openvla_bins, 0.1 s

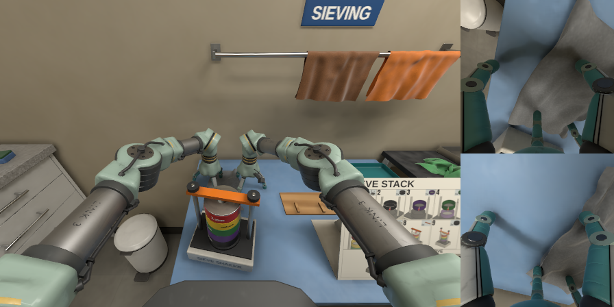R 76 149 763, -1 81 59, -100 -2 2, 142, tips 0 -81 147, 70 40 146, -70 40 146. L -91 143 762, -5 81 59, 58 -46 67, 134, tips 0 75 146, 65 -37 147, -65 -37 147. Base. Head 0 36. Camera 1385, 0 -81 -59

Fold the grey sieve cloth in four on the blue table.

128 127 128 128 128 128 255 128 128 128 128 128 128 128 128 128 128 129 129 128 128 128 239 128 128 128 128 128 128 128 128 128 128 128 128 128 128
